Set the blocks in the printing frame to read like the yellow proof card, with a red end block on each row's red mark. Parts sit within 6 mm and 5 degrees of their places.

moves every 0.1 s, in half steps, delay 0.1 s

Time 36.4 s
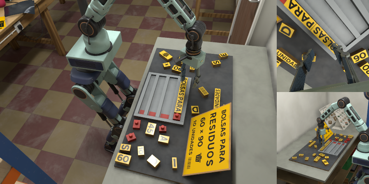C548 R550695438500600500434500575060e489568470

R552500616500540500500
R551500614502540499500
R554500618502540499500e525520569
R551502617501540502500
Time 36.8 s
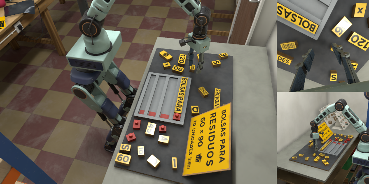C548 R562694463500600499459501591060e495570484

R550502615500538500500
R549506606500536500500
R537510581502528499500
R522512550502518499500
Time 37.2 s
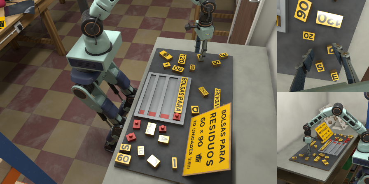C548 R573695488499600499486501599060e501577498

R510508522
hold
R500502500
hold
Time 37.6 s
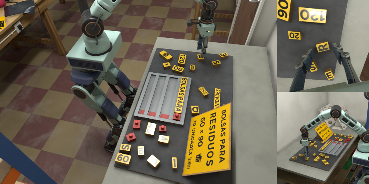C548 R577697495500600500495500600060e503579502

hold
R503514498
R505528497
R503536498
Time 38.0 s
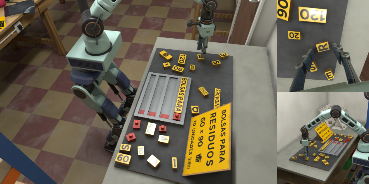C548 R577698495500600500494500600060e503580501

R502534499
R500524500
R501512502499500498474
R501506502
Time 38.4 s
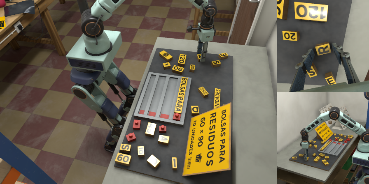C548 R577705494500600500494500600060e506583501

hold
R499500498
hold
hold
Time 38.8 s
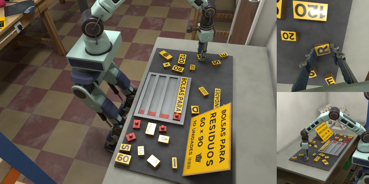C548 R577706495501600499494501600043e506584502

R499498498
R490484492500494500500
R477468479500484500500
R451450453500462500500
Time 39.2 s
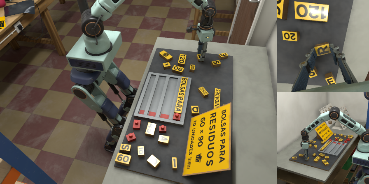C548 R576704493501600499491501600043e503580500

R425442427501442502500
R409448409501430502500
R404464405501424502500
R404484405499424503500
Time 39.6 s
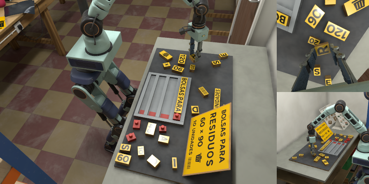C548 R561693479501600500455501589043e492568490

R403500403498424501500
R406518408498426501500
R418530419499434503500
R442536442499454503500
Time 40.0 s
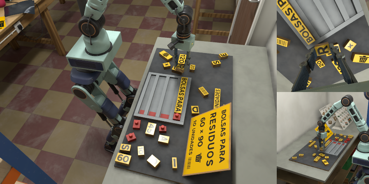C548 R540693459501600500414501551043e480560477

R468530468500474500500
R488516489498488501500
R496506498
R500500500500500500500
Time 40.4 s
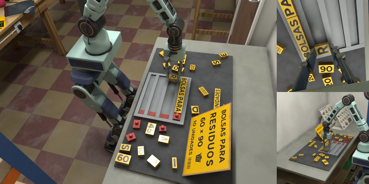C548 R531699451500600500404500529043e479561471

hold
hold
R503502505
R506504510
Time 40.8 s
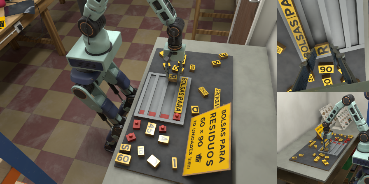C548 R531699451500600500404500529043e479561471

R505504508
R503506505
R501508502
R501510502
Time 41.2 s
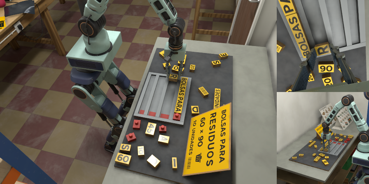C548 R532700452500600500404500529043e480562472

R499512503
R499512503
R500510500
R500506500
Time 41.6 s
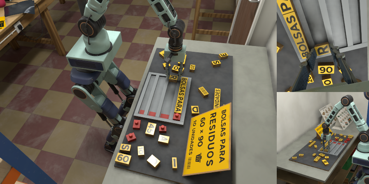C548 R532702453500600500404500529043e481563471

Re504500510
hold
hold
hold
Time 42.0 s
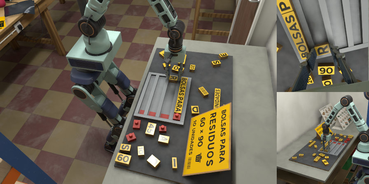C548 R532703453500600500404500529043e482563472

R500500500500500500510
R500500500499500498507
hold
hold
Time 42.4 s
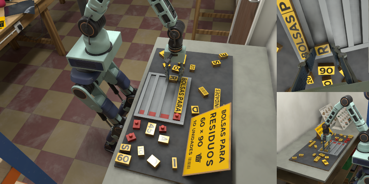C548 R532703453501600500404501529050e482563472

R503494501
R503482501
R513470509498498501500
R532462520498494501500
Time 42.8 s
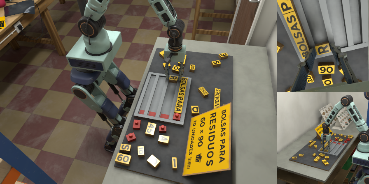C548 R533701453501600499404501529050e481562473

R560466535498488501510
R588478548498482501500
R600490557498480501500
R606496563497480499500
